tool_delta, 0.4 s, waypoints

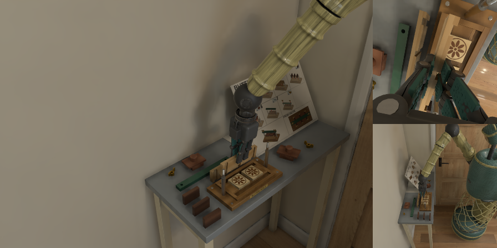R 146 693 887, -7 100 5, 62 8 -78, 13. Camera 805, -3 53 85, 100 6 0

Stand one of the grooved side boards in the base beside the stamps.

R500502520500499500494
